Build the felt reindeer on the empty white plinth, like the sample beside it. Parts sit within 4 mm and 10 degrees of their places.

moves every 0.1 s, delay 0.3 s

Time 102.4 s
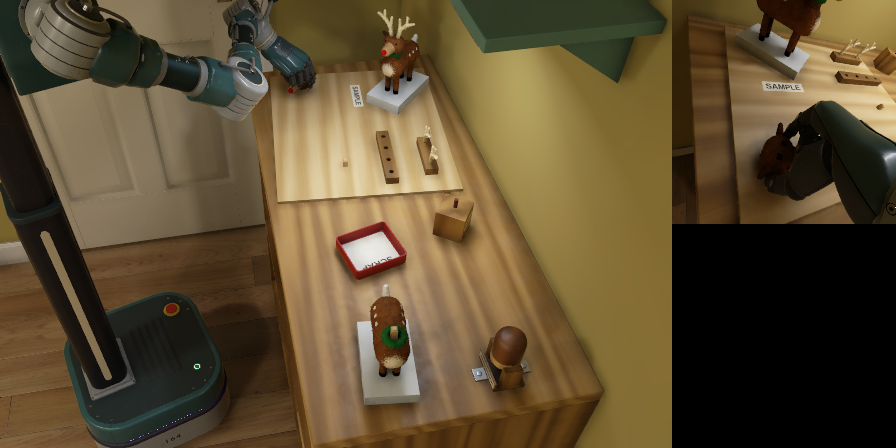C547 R474750610513597522589499454029t515515624i515575625m506543571r490540563l479539557e447698529

R499498499m500500497r500500497l500500498
R500490495
R502482489500499500500m500500497r500501497l500501498
R507479475500497500500
R511481460500496500500m500500497r500501498l500501498
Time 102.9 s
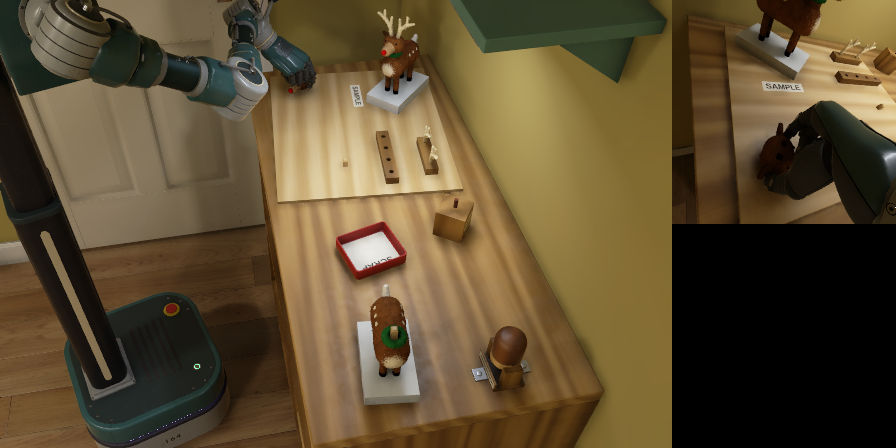C547 R474750610513597522589499454029t515515625i515575625m506543568r490540560l479540554e447698528

R515483449500496499500e525498447
R516484447501496499500e523495444
R516485447500495499500t500513498m500501499r500501499l500501499e519493442
R516487447500494500500e515492441
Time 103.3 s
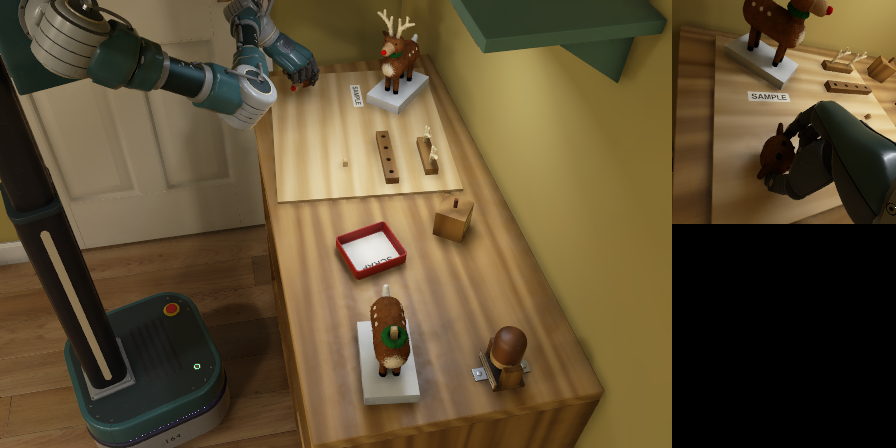C547 R477742599512597522590499457029t515515625i515575625m506543564r490541557l478541552e455698513

R517487448500494500500e511489440
R517487448500494499500e508486440
R517486449500494499500e504482440
R517486448500494500500e500480440
